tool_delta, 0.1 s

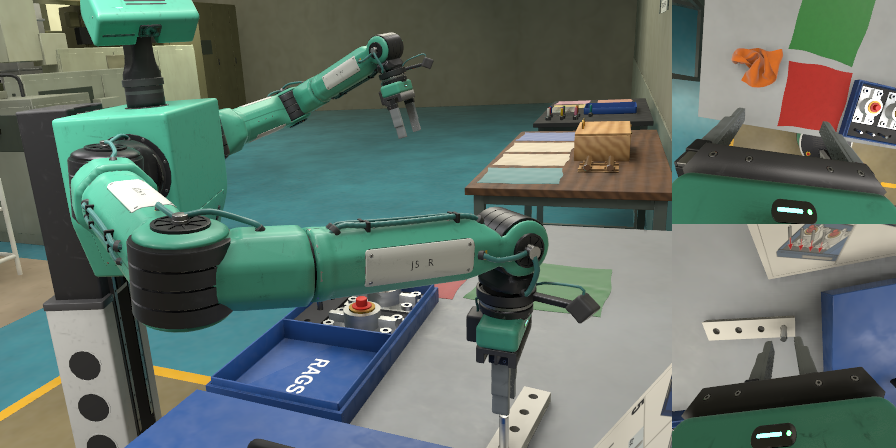R 183 433 671, -1 100 1, -44 0 -90, 30. L 171 196 1514, 23 97 -10, -40 0 -91, 110. Base. Camera 526, -2 27 96, 100 7 0

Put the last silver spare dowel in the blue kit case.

R501500508500501500500 L500500500
